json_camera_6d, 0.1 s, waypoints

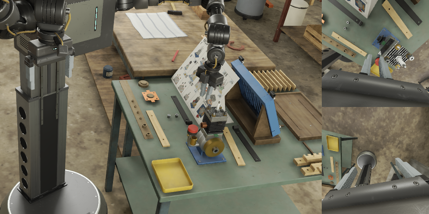R -309 -80 1258, -15 81 57, -71 32 -63, 110. L 188 -51 1910, -15 81 57, 66 51 -55, 21. Base. Camera 2086, 15 -81 -57
{"right": {"position": [-0.309, -0.080, 1.258], "rotation": [0.692, 0.495, -0.525, -0.706, 0.315, -0.634], "gripper": 0.110}, "left": {"position": [0.188, -0.051, 1.910], "rotation": [0.739, -0.289, 0.609, 0.657, 0.512, -0.553], "gripper": 0.021}, "base": [0.000, 0.000, 0.000]}

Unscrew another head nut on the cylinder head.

{"right": {"position": [-0.310, -0.080, 1.258], "rotation": [0.692, 0.495, -0.525, -0.706, 0.316, -0.633], "gripper": 0.110}, "left": {"position": [0.207, -0.025, 1.887], "rotation": [0.913, -0.108, 0.393, 0.380, 0.577, -0.723], "gripper": 0.021}, "base": [0.000, 0.000, 0.000]}
